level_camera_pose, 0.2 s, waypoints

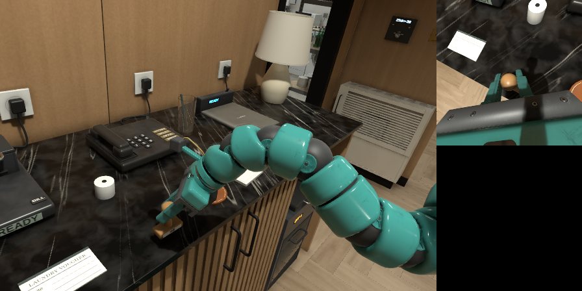R -60 431 473, -59 80 6, 10 0 99, 29. Camera 506, 6 48 87, 99 -12 0
R485608368441580506510500599029

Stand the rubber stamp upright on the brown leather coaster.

R488602376441580509515500599021
